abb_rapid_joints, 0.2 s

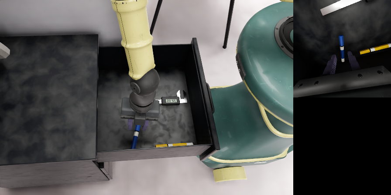R joints 20 77 25 119 33 -20 50, 433 65 75, 8 22 -97, -99 11 -6, 36. Torso joints 506. Camera 458 307 803, -8 -43 -90, -100 8 5
MoveAbsJ [20.0,77.0,24.8,119.5,33.4,-19.9,49.5], vmax, fine, tool0;
g_MoveTo 35.8;
Set_torso [505.6];

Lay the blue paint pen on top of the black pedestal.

MoveAbsJ [24.9,80.6,28.0,117.9,32.1,-19.5,51.4], vmax, fine, tool0;
